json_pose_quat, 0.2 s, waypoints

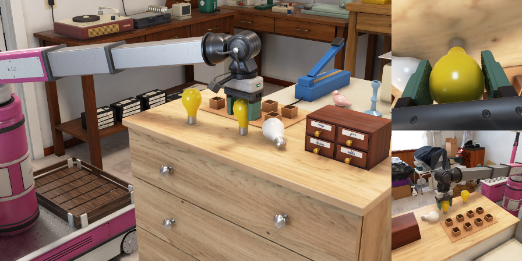R 186 -1042 66, 0 0 -100, 0 100 0, 60. Camera -872 -1907 574, 66 65 -38, 70 -72 -3
{"arm": {"position": [0.186, -1.042, 0.066], "rotation": [0.002, 0.000, 1.000, 0.000], "gripper": 0.060}}

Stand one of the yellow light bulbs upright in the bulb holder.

{"arm": {"position": [0.186, -1.042, 0.065], "rotation": [0.003, 0.000, 1.000, 0.001], "gripper": 0.055}}
